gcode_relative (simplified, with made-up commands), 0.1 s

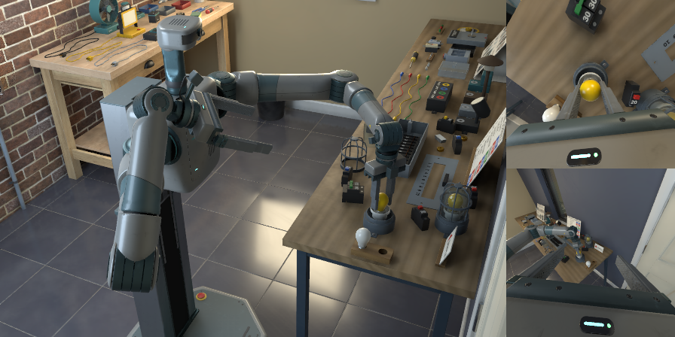R 422 -247 556, 62 65 -43, 62 -75 -23, 128. L 655 208 93, 0 0 -100, 63 78 0, 45. Base. Camera 883 -1273 1155, -36 77 -53, 92 40 -4

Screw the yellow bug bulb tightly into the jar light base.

T2 G91 G1 X-0.5 Y0.0 Z0.0 A0.0 B0.0 C6.9 S56.6
